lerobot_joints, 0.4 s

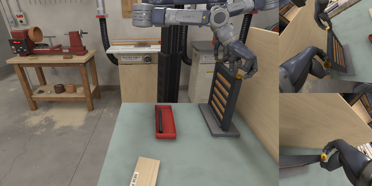R joints 45 95 -93 89 84 -52 18, 574 -150 315, 0 0 -100, 87 49 0, 33, tips 15 23 125, 24 71 126, 6 70 125, -10 40 62, -21 39 57. L joints 7 103 -96 115 63 -87 105, 383 -40 312, -1 -1 -100, -100 9 1, 33, tips 15 -23 124, 24 -71 126, 6 -71 125, -10 -40 62, -21 -39 56. Torso joints 691. Base. Camera 973 -791 578, -80 37 -47, 44 90 -3
{"right_j1.pos": 45.4, "right_j2.pos": 95.1, "right_j3.pos": -92.7, "right_j4.pos": 89.2, "right_j5.pos": 84.1, "right_j6.pos": -51.7, "right_j7.pos": 17.8, "right_grip.pos": 34, "right_thumb_x.pos": 14.6, "right_thumb_y.pos": 22.9, "right_thumb_z.pos": 124.6, "right_index_x.pos": 24.2, "right_index_y.pos": 70.8, "right_index_z.pos": 125.7, "right_middle_x.pos": 6.2, "right_middle_y.pos": 70.0, "right_middle_z.pos": 125.4, "right_ring_x.pos": -9.9, "right_ring_y.pos": 39.8, "right_ring_z.pos": 61.8, "right_little_x.pos": -21.5, "right_little_y.pos": 38.8, "right_little_z.pos": 57.1, "left_j1.pos": 7.4, "left_j2.pos": 102.8, "left_j3.pos": -96.1, "left_j4.pos": 114.5, "left_j5.pos": 62.9, "left_j6.pos": -86.9, "left_j7.pos": 104.9, "left_grip.pos": 34, "left_thumb_x.pos": 15.0, "left_thumb_y.pos": -23.0, "left_thumb_z.pos": 124.2, "left_index_x.pos": 23.8, "left_index_y.pos": -70.6, "left_index_z.pos": 125.6, "left_middle_x.pos": 6.0, "left_middle_y.pos": -70.7, "left_middle_z.pos": 125.1, "left_ring_x.pos": -9.7, "left_ring_y.pos": -39.9, "left_ring_z.pos": 62.2, "left_little_x.pos": -21.2, "left_little_y.pos": -39.1, "left_little_z.pos": 56.2, "t1.pos": 690.9, "forward.pos": 0.0, "left.pos": 0.0, "turn_left.pos": 0.0}

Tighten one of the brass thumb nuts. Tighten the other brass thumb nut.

{"right_j1.pos": 41.4, "right_j2.pos": 86.6, "right_j3.pos": -82.9, "right_j4.pos": 71.4, "right_j5.pos": 108.1, "right_j6.pos": -66.8, "right_j7.pos": -42.0, "right_grip.pos": 34, "right_thumb_x.pos": 14.8, "right_thumb_y.pos": 23.0, "right_thumb_z.pos": 124.6, "right_index_x.pos": 24.2, "right_index_y.pos": 71.0, "right_index_z.pos": 125.7, "right_middle_x.pos": 6.2, "right_middle_y.pos": 69.9, "right_middle_z.pos": 125.5, "right_ring_x.pos": -10.0, "right_ring_y.pos": 40.1, "right_ring_z.pos": 65.4, "right_little_x.pos": -21.5, "right_little_y.pos": 38.8, "right_little_z.pos": 59.7, "left_j1.pos": -7.5, "left_j2.pos": 105.2, "left_j3.pos": -101.2, "left_j4.pos": 100.2, "left_j5.pos": 78.4, "left_j6.pos": -103.8, "left_j7.pos": 137.0, "left_grip.pos": 33, "left_thumb_x.pos": 14.8, "left_thumb_y.pos": -23.2, "left_thumb_z.pos": 124.2, "left_index_x.pos": 24.0, "left_index_y.pos": -70.0, "left_index_z.pos": 125.7, "left_middle_x.pos": 6.0, "left_middle_y.pos": -70.6, "left_middle_z.pos": 125.1, "left_ring_x.pos": -9.7, "left_ring_y.pos": -40.0, "left_ring_z.pos": 64.9, "left_little_x.pos": -21.3, "left_little_y.pos": -39.0, "left_little_z.pos": 58.8, "t1.pos": 691.1, "forward.pos": 0.0, "left.pos": 0.0, "turn_left.pos": 0.0}
